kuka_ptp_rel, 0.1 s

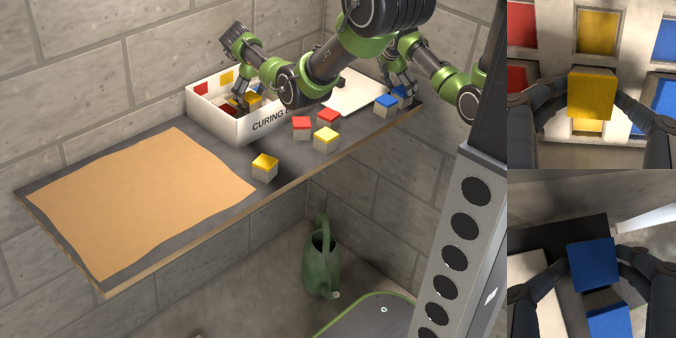R joints 17 -9 109 -11 -71 164, 397 -387 40, -27 -28 -92, -96 14 24, 48, tips 0 -32 145, 12 33 146, -12 33 146. L joints -15 33 56 38 -75 97, 661 -2 53, 10 0 -100, 0 -100 0, 44, tips 0 30 144, 12 -31 146, -12 -31 146. Torso joints 694. Base. Camera -476 1037 1025, 57 -53 -63, -67 -74 1

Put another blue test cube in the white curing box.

R: PTP_REL {A1 -0.04, A2 0.04, A3 0.93, A4 0.03, A5 -0.96, A6 -0.14}
R: GRIP(30.3)
R: SET_thumb({thumb_x 0.0, thumb_y 6.3, thumb_z -3.4})
R: SET_index({index_x 0.0, index_y -5.8, index_z -1.8})
R: SET_middle({middle_x 0.0, middle_y -5.3, middle_z -1.8})
L: PTP_REL {A1 0.00, A2 -0.05, A3 0.04, A4 0.01, A5 0.00, A6 0.00}
L: GRIP(44.4)
L: SET_thumb({thumb_x 0.0, thumb_y 5.4, thumb_z 0.7})
L: SET_index({index_x 0.0, index_y -4.6, index_z 0.6})
L: SET_middle({middle_x 0.0, middle_y -4.6, middle_z 0.6})
